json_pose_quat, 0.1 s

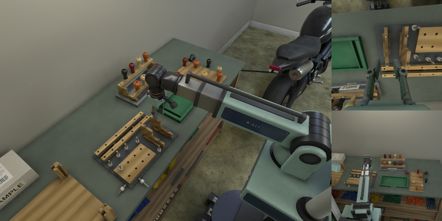R 619 92 1003, 0 0 -100, 3 100 0, 34. Base. Camera 210 593 1732, 40 -55 -74, -81 -58 -1
{"arm": {"position": [0.619, 0.092, 1.003], "rotation": [0.001, -0.013, -1.000, 0.000], "gripper": 0.034}, "base": [0.000, 0.000, 0.000]}

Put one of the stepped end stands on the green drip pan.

{"arm": {"position": [0.619, 0.092, 0.995]}}
